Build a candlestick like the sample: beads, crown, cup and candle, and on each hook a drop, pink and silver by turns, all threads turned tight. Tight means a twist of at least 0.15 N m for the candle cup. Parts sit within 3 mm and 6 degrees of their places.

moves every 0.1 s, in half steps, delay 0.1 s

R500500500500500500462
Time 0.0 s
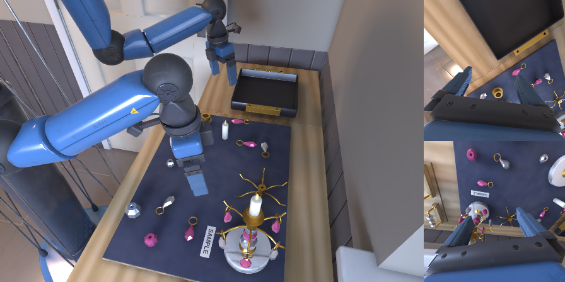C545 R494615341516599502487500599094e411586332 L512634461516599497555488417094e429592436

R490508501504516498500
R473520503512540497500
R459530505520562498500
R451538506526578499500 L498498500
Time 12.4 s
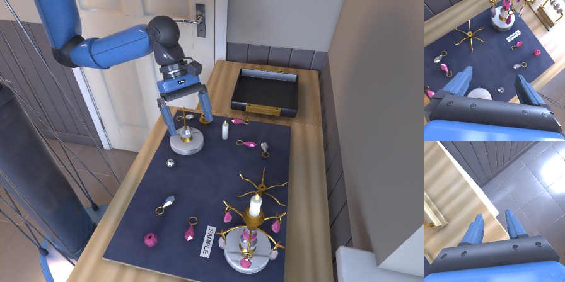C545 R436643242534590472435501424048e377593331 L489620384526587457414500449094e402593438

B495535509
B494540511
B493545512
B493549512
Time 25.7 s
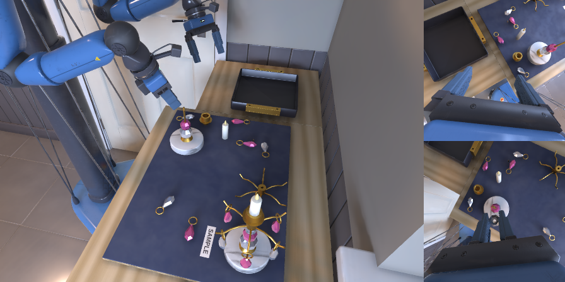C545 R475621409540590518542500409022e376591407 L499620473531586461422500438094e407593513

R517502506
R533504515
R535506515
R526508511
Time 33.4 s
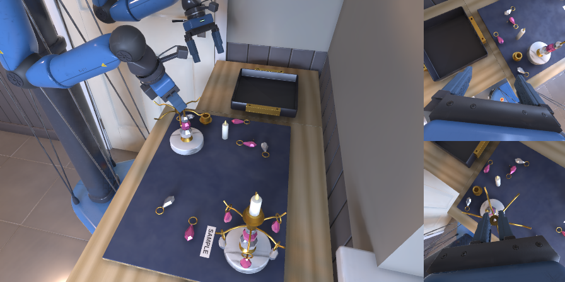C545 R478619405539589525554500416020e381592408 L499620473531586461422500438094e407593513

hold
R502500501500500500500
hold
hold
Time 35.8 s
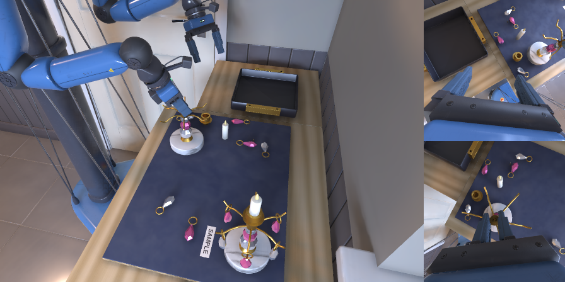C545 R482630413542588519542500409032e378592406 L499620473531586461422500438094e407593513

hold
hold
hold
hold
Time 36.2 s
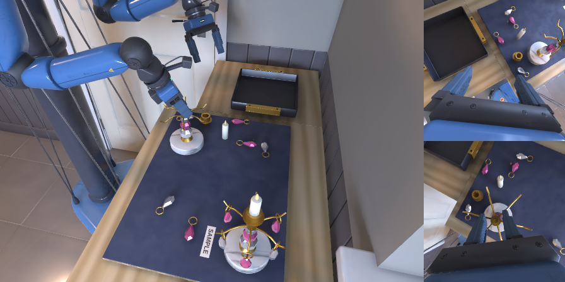C545 R482631413542589519542500409036e378592406 L499620473531586461422500438094e407593513

hold
hold
hold
hold
hold
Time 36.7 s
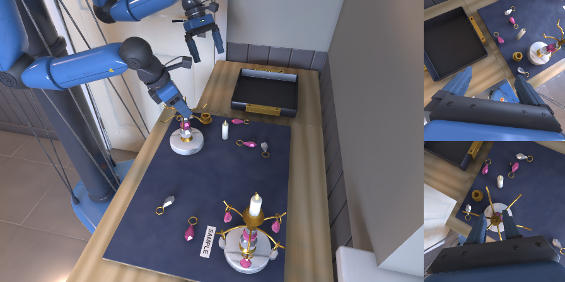C545 R482631413542589519542500409036e378592406 L499620473531586461422500438094e407593513

R502500499
hold
hold
hold
R490478497 L497514479500504500460
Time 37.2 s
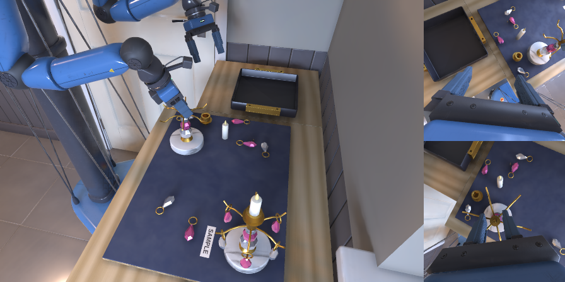C545 R482631412542589519542500409036e379592406 L499620473531586461422500438094e407593513

R477454492 L497530456502510501460
R459442489499496496500 L494544434504516501460
R445438488500490492464 L492552419502520501460
R444442483505480489500 L492556413501522502500
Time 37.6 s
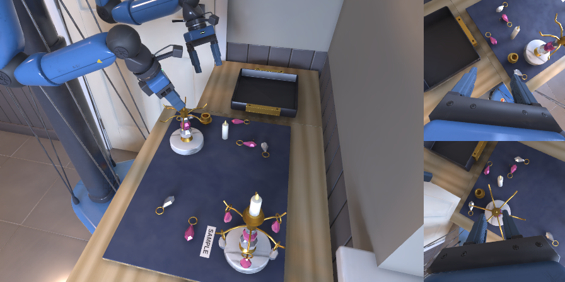C545 R474619410544587521545498411036e372591408 L499629459526587459415501447060e411593513

R459452481509472490500 L492558413501522502500
R506460477516466494500 L492558413500522500500
R551470472521464497500 L493556417500522500500
R559500470524466496500 L497546433499516502500
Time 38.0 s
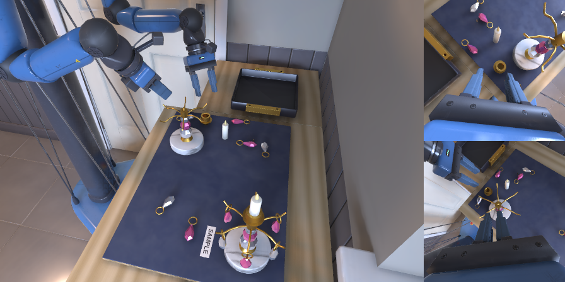C545 R473610406542581541565505424000e381592411 L496642441519588456408500461049e419593510

R542534474525470490500 L501532451499512502500
R511566482525476484500 L498514475
R488584491522482479500
R479592494519486476500
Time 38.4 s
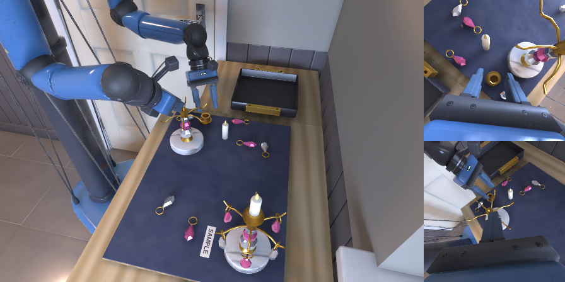C545 R478623401540567563579510439000e388593409 L497646434515588456406499466049e422593507

R479594494517488475500
R484596492516490477500
R488592491516490479500 L502502499
R490572491513492483500
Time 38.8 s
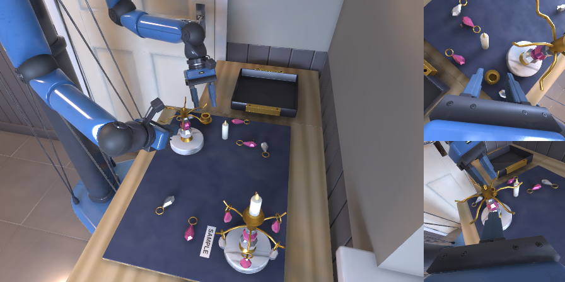C545 R474643400545550574585503447000e391593408 L496646435516588455406500466049e422593507

R491550496507494487500
R494526498
R496508501501500498500
hold
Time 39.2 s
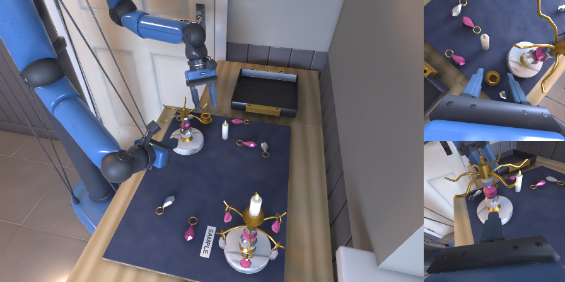C545 R473650399546544577586499449000e394593405 L496646434516588455406500466049e422593507

hold
hold
hold
L501500498
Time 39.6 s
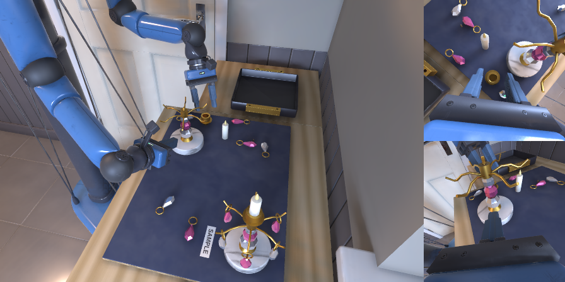C545 R473650399546544577586499449000e394593406 L496646434515588455406499466049e422593507

R500500500 L501500498
hold
hold
L501516498
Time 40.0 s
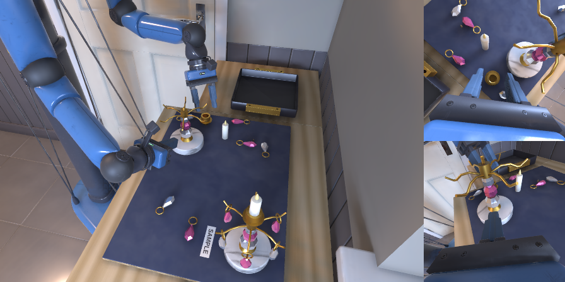C545 R473650399546544577586499449000e394593405 L496646434516588455406500466049e422593507

L501532498501500498500
L501538498
L498536499
L498528499
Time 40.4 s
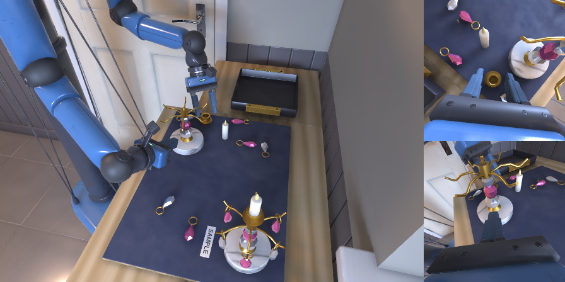C545 R473650399546544577586500449000e394593405 L496653434516588456406500466049e423593507

L499520502
L500510500
L500502500
hold
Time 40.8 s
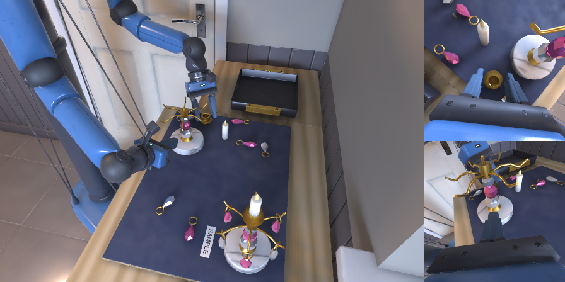C545 R473650399546544577586500449000e394593405 L496656434516588456406500466049e423593506

L499500502502500501460
L500500500502500501460
L500498500500500500460
L500500500500500500460
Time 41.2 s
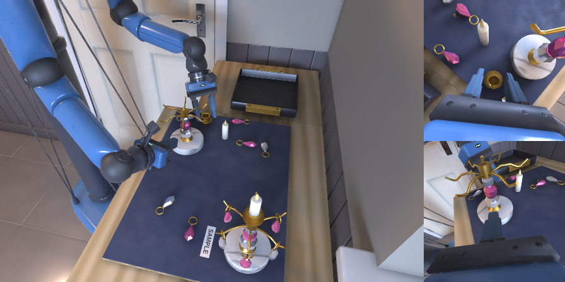C545 R473650399546544577586500449000e394593405 L496656434516588456406500466039e423593506

L500500500500500500468
L500500500
L500496500
L500474500
L499446498500502500500
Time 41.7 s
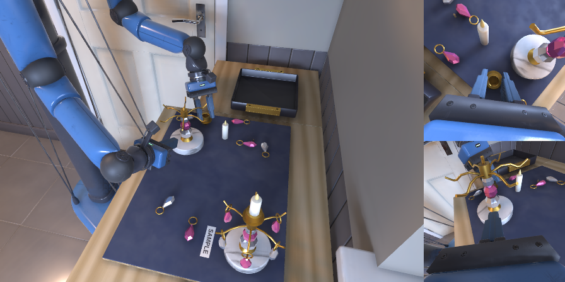C545 R473650399546544577586500449000e394593405 L496656434516588456406500466031e423593506

L490418491502512501500
L482402483503522503500
L474396475503528505500
R501500498 L463400466501528504500
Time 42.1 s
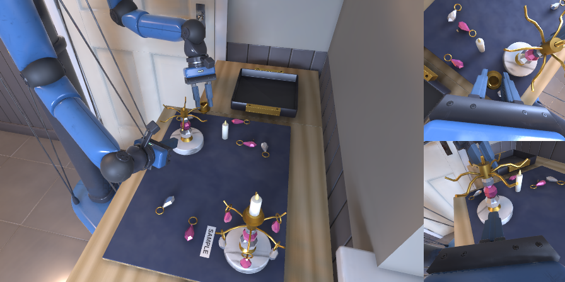C545 R473650399546544577586499449000e394593405 L494637431510589456403500477031e425593505

L451416452500520500500
L442434446496512499500
L451448458496516499500
L467460475497524497500
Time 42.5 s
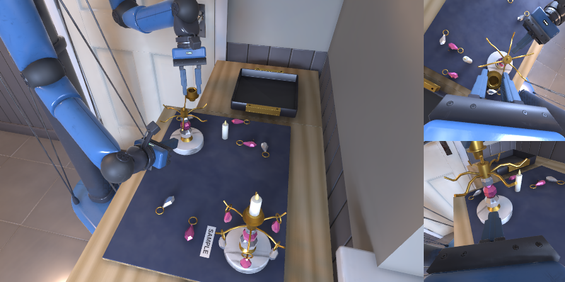C545 R473650399546544577586500449000e394593405 L483621421504589454400500490031e427592501

L486478490498518499500
L499492498
hold
L500500500
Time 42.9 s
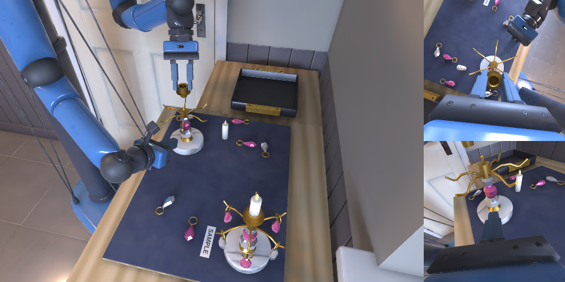C545 R473650399546544577586500449000e394593405 L480616419500588453400500501031e428592500

hold
hold
L498498501
L498498501
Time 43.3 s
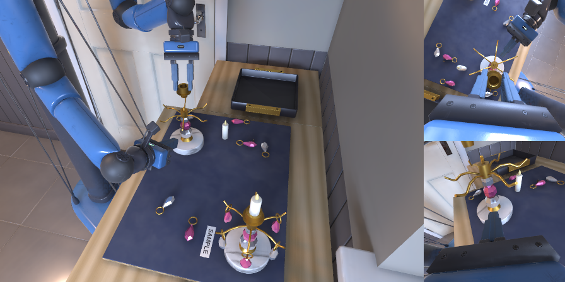C545 R473650399546544577586500449000e394593405 L480616419500588453400500501031e428592500

hold
hold
L501502482
L500504461
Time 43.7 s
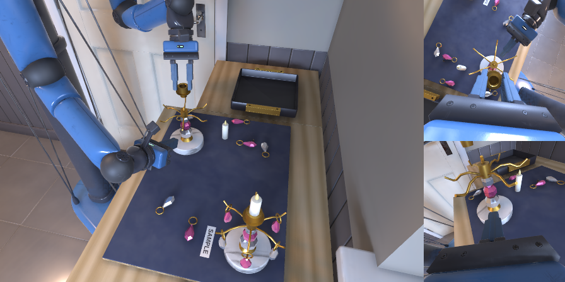C545 R473650399546544577586500449000e394593405 L480617418500588453400500500031e428592499

L501504455
L502504459
L501510473
L501514490
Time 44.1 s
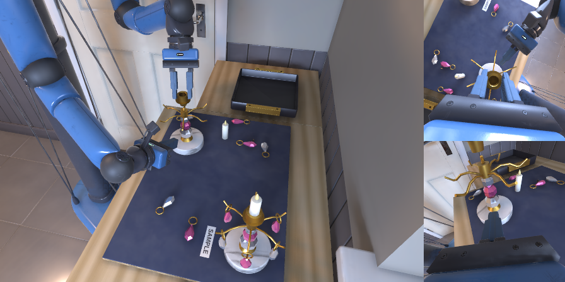C545 R473650398546544577586500449000e394593405 L480618409500589453400500501031e431591495

L499518502
R501500504 L499516502498504499500
R507508512 L498510501500522500500
R513516520 L496506501502542501500
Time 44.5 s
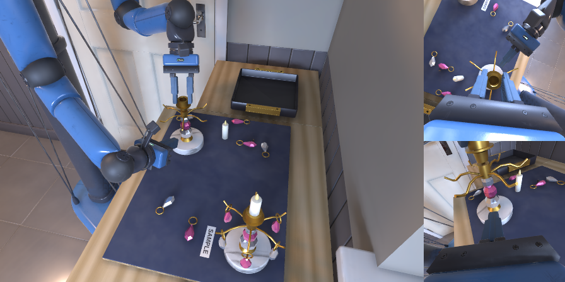C545 R474651400546544577586499449000e394593405 L480621409497588453400500507031e432591494

R516518519 L495506503502550501500
R511518513 L495506503502552501500
R504516507 L495506503501552498500
R501514502 L495506503501552498500
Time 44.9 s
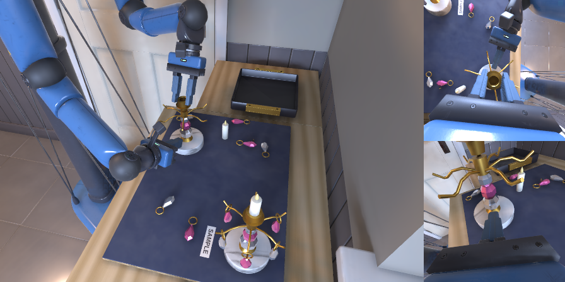C545 R476654403546544577586500449000e395593405 L479621409482588457408500540031e436589491

L495506503502554499500
R498508499 L497506503502550501517
L497506503500530500500
hold
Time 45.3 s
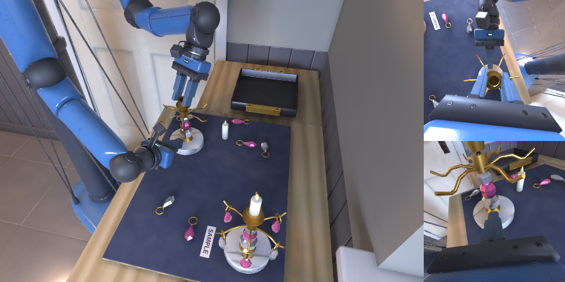C545 R476655403546543578586499449000e395593404 L479621410468588466429501570031e443586485

hold
L499504502502502501500
hold
L502498499501500498500
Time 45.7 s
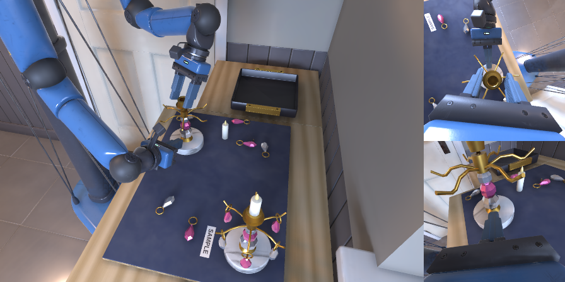C545 R476655403546543578586499449000e395593404 L478622410467589467430500571048e443586485

L504498499507500489500
L506498502517502482500
L505498503523504475500
L507498506526506470500
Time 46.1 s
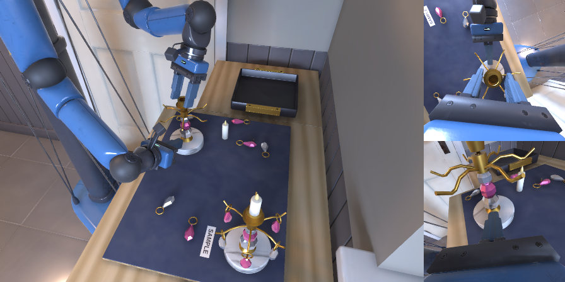C545 R476655403546543578586499449000e395593404 L479621411478595477431501572048e442586482

L507498506528506470500
L505500503528504472500
L504506501522502479500
L502510501514502487460
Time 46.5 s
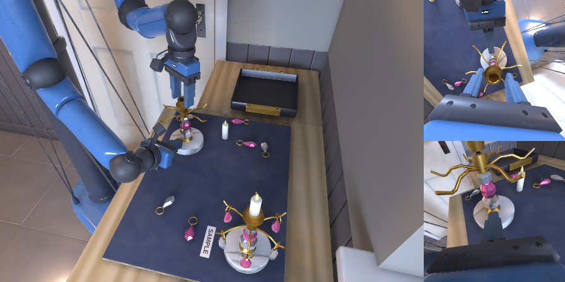C545 R476655403546543578586499449000e395593404 L480622412497600497434500575048e439584478

L502508501506502493460
L502504499501502498460
L502502501500500500460
L499500502500500500468
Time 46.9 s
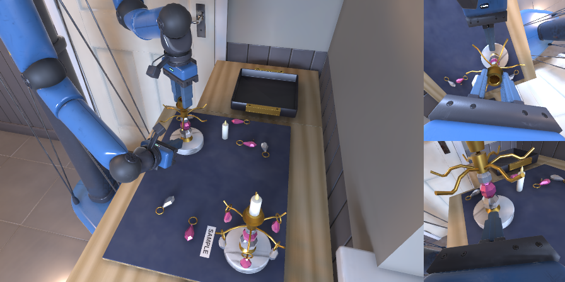C545 R476655403546543578586499449000e395593404 L480623412501600500434501576031e439584477

hold
R499508502 L499500502502506501500
L499502502502544501500
L499502502500586500500
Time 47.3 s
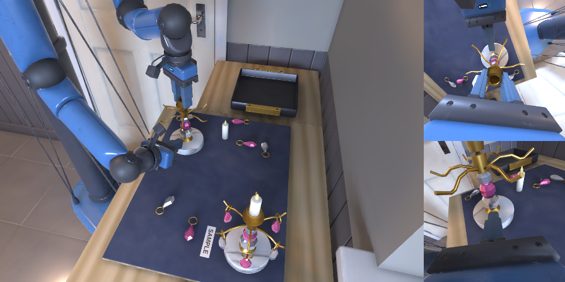C545 R476655403546543578586499449000e395593404 L480623412501600500446501584031e439584477

L499504502502604501500
L499504502502606501500
L499504502502606501500
L499504502502608501500
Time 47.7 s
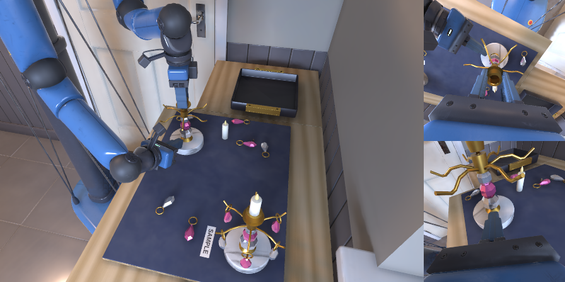C545 R476655403546543578586499449000e395593404 L480623412501600499521500598031e439584477

L499504502502608501500
L499504502502608501500
L499504502502608499500
L499504502502608499500
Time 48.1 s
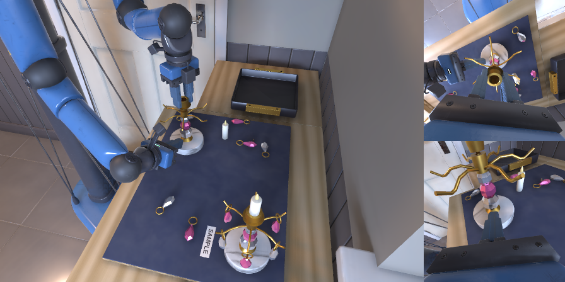C545 R476655403546543578586499449000e395593404 L480623412500600499586500552031e439584477

L499504502502608501500
L499504502502608501500
L499504502502606499500
L500504500502608499500
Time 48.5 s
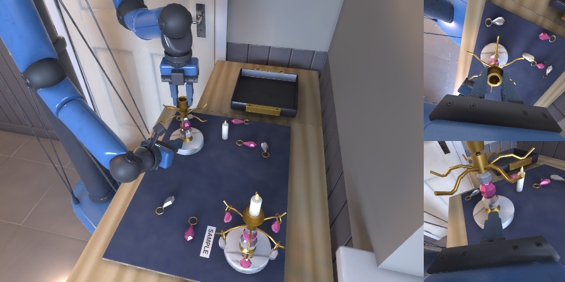C545 R476655403546543578586499449000e395593404 L480623412500600499597500474031e439584477

L500504500502608499500
L499504502500608500500
L499504502500608500500
L499504502502608501500
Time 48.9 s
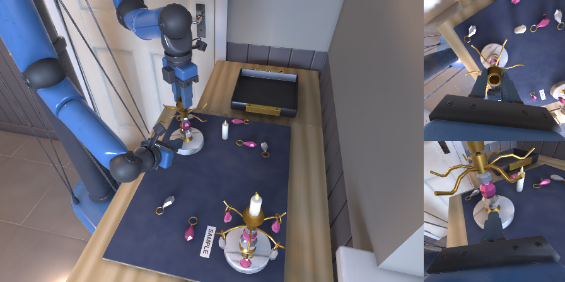C545 R476655403546543578586499449000e395593404 L480623412500600500557499418031e439584477

L499504502500608500500
L499504502500608500500
L499504502502608501500
L499504502501604498500
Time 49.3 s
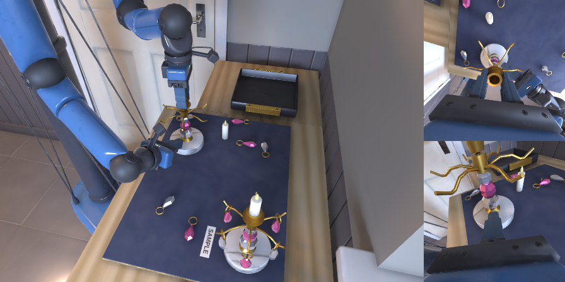C545 R476655403546543578586499449000e395593404 L480623412500600500469500405031e439584477

L499504502501584498500
L499504502502560501513
L499504502502534501500
hold
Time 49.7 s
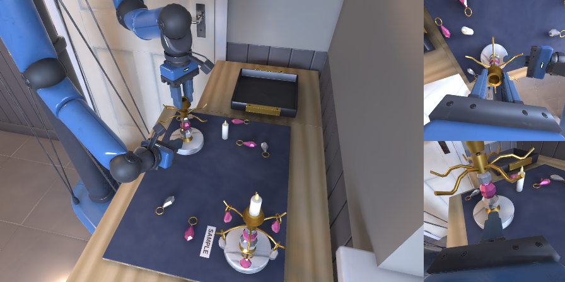C545 R476655403546543578586499449000e395593404 L480623412501600499429500429031e439584477

hold
hold
hold
hold
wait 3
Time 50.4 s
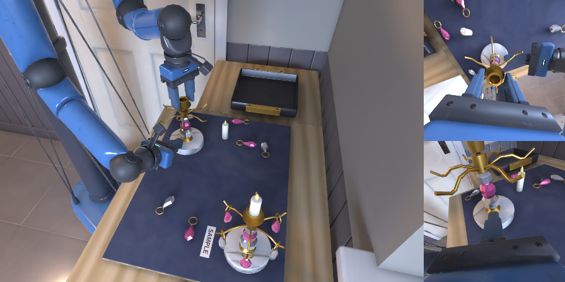C545 R476655403546543578586499449000e395593404 L480623412501600500429500430044e439585477

L504502499
hold
L502500499
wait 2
L501500498500456500500
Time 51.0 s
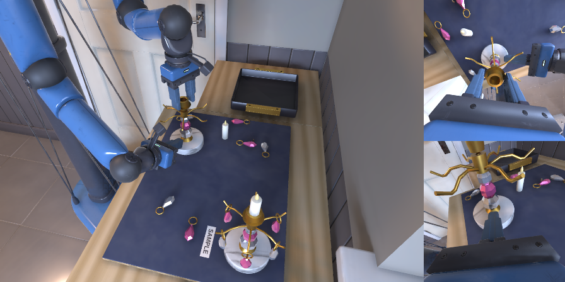C545 R476655403546543578586499449000e395593404 L481623412501600500429500430044e439584477

L502500499500410500500
L502500501499394502500
L502498501499394502500
L500500500500394500500
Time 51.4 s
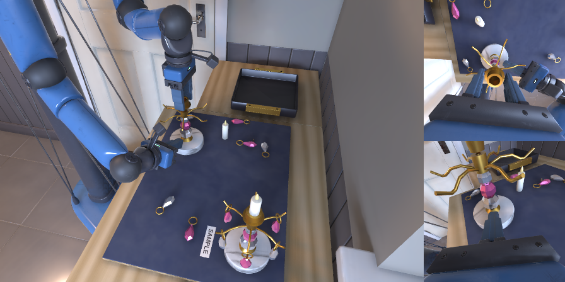C545 R476655403546543578586499449000e395593404 L481623412500600500475500403044e439584477

L501500498500394500500
L501500498500394500500
L502500499500394500500
L500500500500392500500
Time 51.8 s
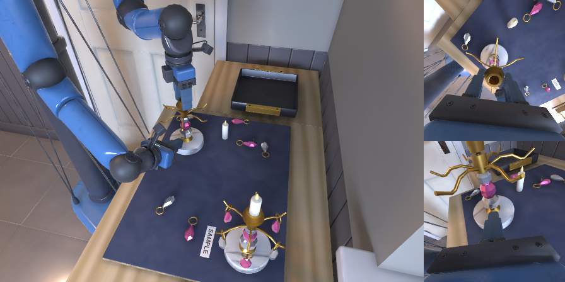C545 R476655403546543578586499449000e395593404 L481623412500600500560500420044e439584477

L500500500500392500500
L500502500498394499500
L502502499498394499500
L502500499499394502500
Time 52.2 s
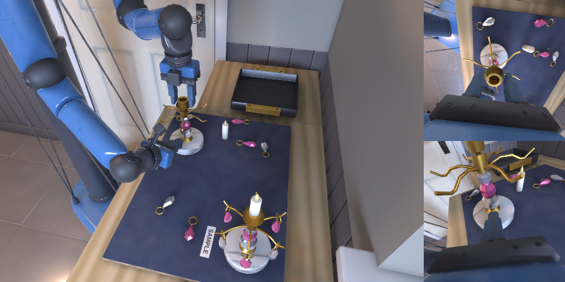C545 R476655403546543578586499449000e395593404 L480623412501600500599499489044e439584477

L502500499499394502500
L500500500500394500500
L500500500500392500500
L500500500500392500500
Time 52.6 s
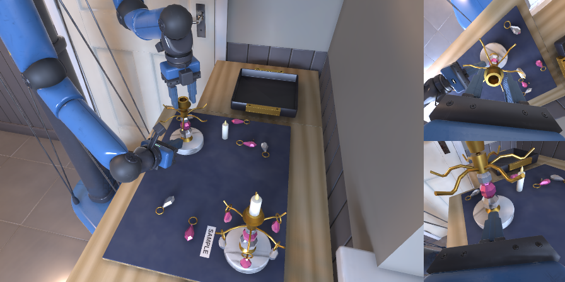C545 R476655403546543578586499449000e395593404 L481623412501600500577500564044e439584477

L502500499500394500500
L502500499498394499500
L502500501498392501500
L500502500499394502500
